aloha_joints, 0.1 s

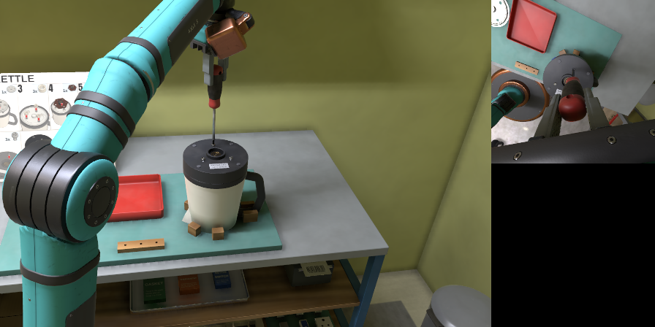R joints 56 8 66 0 106 112, 424 -529 395, 0 0 -100, 22 -98 0, 31. Base. Camera -412 10 811, 67 -51 -54, -57 -82 7
[0.970, 0.136, 1.149, 0.003, 1.854, 1.949, 0.28, 0.000, 0.000, 0.000]

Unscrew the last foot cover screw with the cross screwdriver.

[0.969, 0.133, 1.154, 0.003, 1.853, 1.358, 0.20, 0.000, 0.000, 0.000]
